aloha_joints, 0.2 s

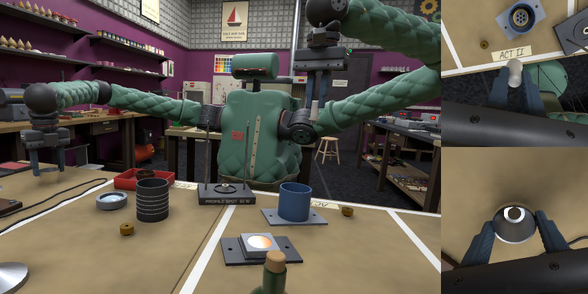R joints 109 50 -107 92 -78 87 -40, 844 -347 42, 0 0 -100, -98 18 0, 55. L joints 144 61 -118 113 120 -99 38, 616 355 272, 0 0 -100, -18 -98 0, 16. Torso joints 460. Base. Camera 1277 449 280, -87 -45 -19, -47 88 4
[2.516, 1.062, -2.065, 1.973, 2.094, -1.730, 0.660, 0.15, 1.909, 0.876, -1.875, 1.601, -1.365, 1.521, -0.704, 0.50, 0.460, 0.000, 0.000, 0.000]

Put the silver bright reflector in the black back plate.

[2.516, 1.063, -2.065, 1.973, 2.094, -1.730, 0.660, 0.00, 1.924, 0.871, -1.863, 1.611, -1.354, 1.542, -0.688, 0.45, 0.460, 0.000, 0.000, 0.000]
